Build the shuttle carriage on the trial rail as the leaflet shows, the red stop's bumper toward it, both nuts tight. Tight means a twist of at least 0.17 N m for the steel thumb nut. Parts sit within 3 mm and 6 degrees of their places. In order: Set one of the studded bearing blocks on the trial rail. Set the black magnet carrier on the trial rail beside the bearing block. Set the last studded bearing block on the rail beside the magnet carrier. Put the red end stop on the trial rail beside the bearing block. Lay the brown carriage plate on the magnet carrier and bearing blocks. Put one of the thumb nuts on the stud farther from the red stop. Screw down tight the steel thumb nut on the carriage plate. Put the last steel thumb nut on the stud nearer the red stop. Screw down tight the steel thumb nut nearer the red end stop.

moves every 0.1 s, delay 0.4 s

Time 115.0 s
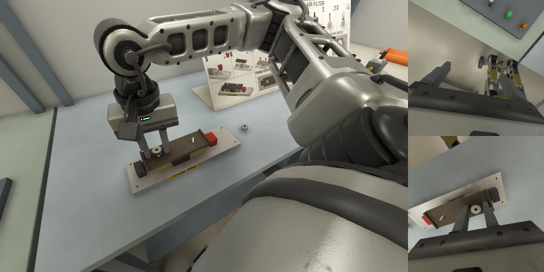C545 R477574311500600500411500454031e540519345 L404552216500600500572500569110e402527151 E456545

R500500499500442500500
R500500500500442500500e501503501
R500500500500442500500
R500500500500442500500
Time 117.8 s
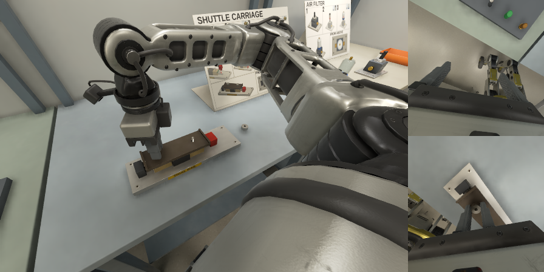C545 R477574311500600500504500600021e539528346 L404552216500600500572500569110e402527151 E456545

R500500500500558500500
R500500500500558501500
R500500500500559501500e503495500
R500500500500559500500
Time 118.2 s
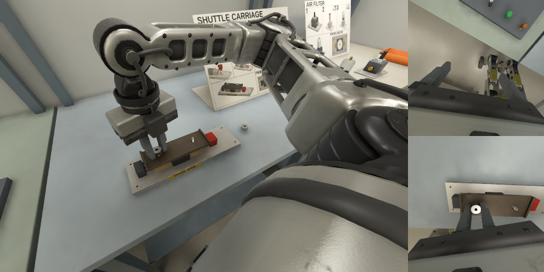C545 R477574311500600500578500562021e539527346 L404552216500600500572500569110e402527151 E456545

R500500500500558500500
R500500500500558500500
R500500500500558500500e501493499
R500500500500558500500
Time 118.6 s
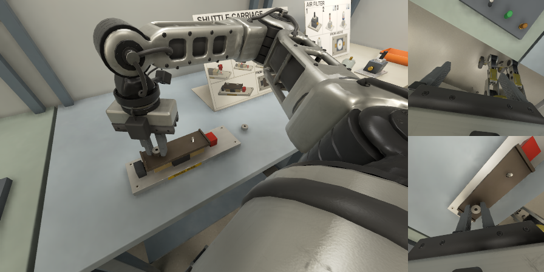C545 R477574310500600500598500481021e539525346 L404552216500600500572500569110e402527151 E456545

R500500500500558500500
R500500500500558500500
R500500500500558500500
R500500500500559500500e501493499
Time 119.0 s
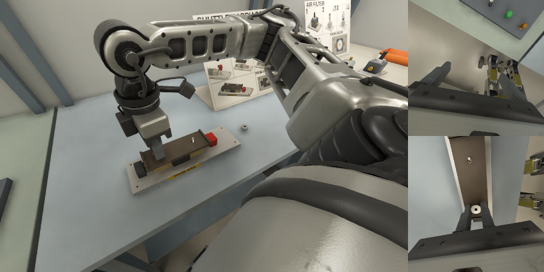C545 R477574310500600500549500413021e540523346 L404553216500600500572500569110e402527151 E456545

R500500500500559500500
R500500500501558500500
R500500500500558500500
R500500500500558500500e502493499
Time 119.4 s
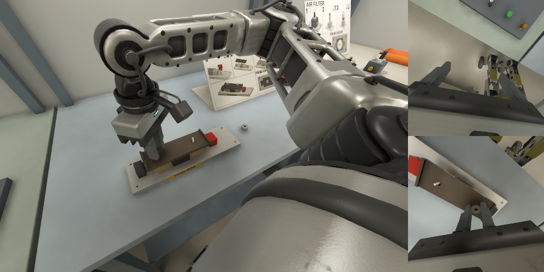C545 R477574311500600500465500406021e540522346 L404552216500600500572500569110e402527151 E456545

R500500500500558500500
R500500500500558500500
R500500500500556500500
R500500500500543500500
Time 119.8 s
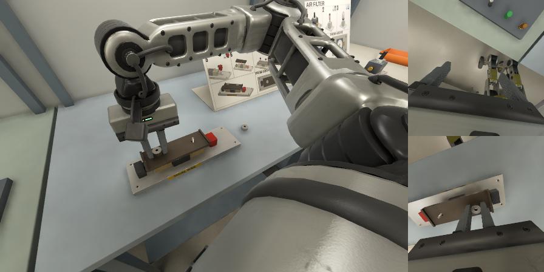C545 R477574311500600500406500466021e540520345 L404553216500600500572500569110e402527151 E456545

R500500500500528500500
R500500500500514500500
hold
hold
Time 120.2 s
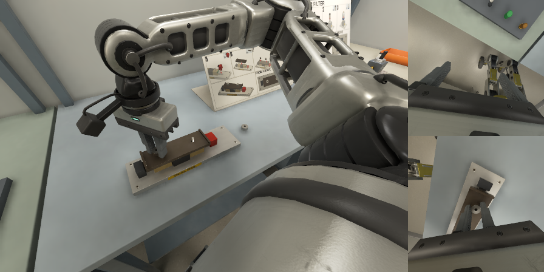C545 R477574311500600500413500549021e540517345 L404552216500600500572500569110e402527151 E456545

R500500500500500500514
R500500500500500500510
hold
hold
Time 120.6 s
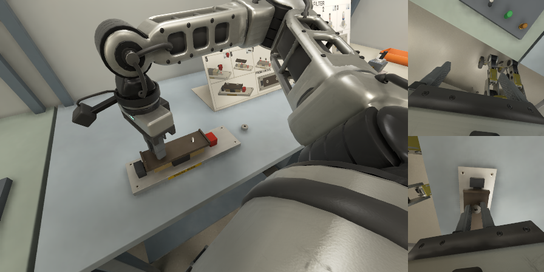C545 R477574311500600500428500570021e540517345 L404552216500600500572500569110e402527151 E456545

R500500500500496500500
R500500500500476500500e500499500
R500500500500454500500
R500500500500443500500
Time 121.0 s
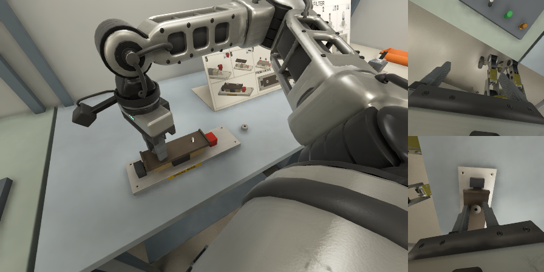C545 R477574311500600500428500570031e540517345 L404552216500600500572500569110e402527151 E456545

R500500500500442500500
R500500500500442500500
R500500500500442500500e499503500
R500500500500442500500
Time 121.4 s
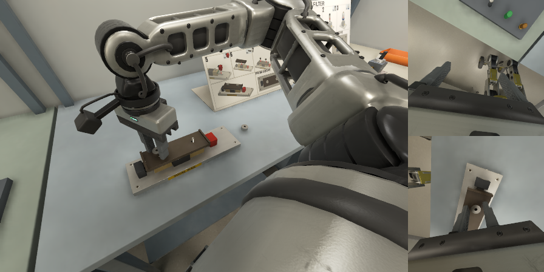C545 R477574311500600500414500551031e540517345 L404553216500600500572500569110e402527151 E456545

R500500500500442500500
R500500500500442500500
R500500500500441500500e500503501
R500500500500441500500
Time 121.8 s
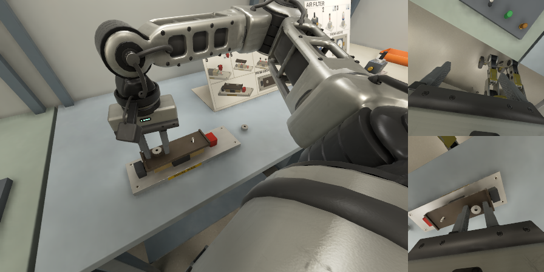C545 R477574310500600500410500457031e540520345 L404553216500600500572500569110e402527151 E456545

R500500500500442500500
R500501500500442500500
R500500500500442500500e499503500
R500500500500442500500
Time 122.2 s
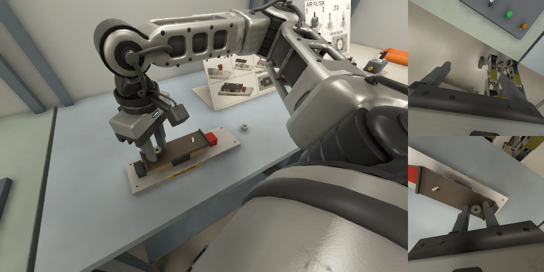C545 R477574311500600500475500403031e540522346 L404552216500600500572500569110e402527151 E456545

R500500500500442500500
R500500500500442500500
R500500500500442500500e499503500
R500500500500441500500
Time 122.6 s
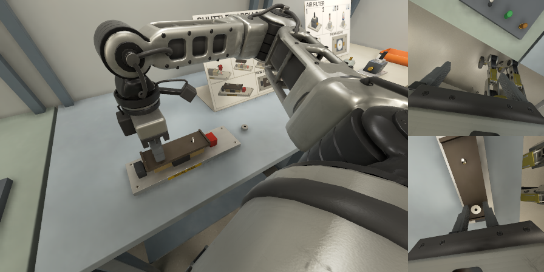C545 R477574310500600500557500418031e539524346 L404553216500600500572500569110e402527151 E456545

R500500500500441500500
R500500500500442500500e500502500
R500500500500442499500
R500500500500442499500
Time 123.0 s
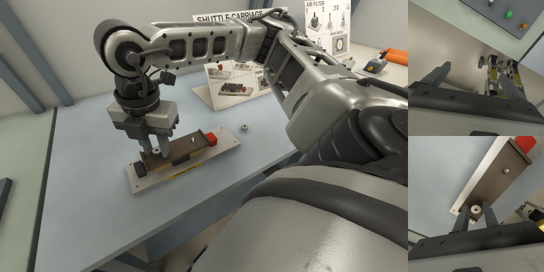C545 R477574311500600500600500490031e539526346 L404552216500600500572500569110e402527151 E456545

R500500500500442500500
R500500500500442500500e499503500
R500500500500444500500
R500500500500457500500
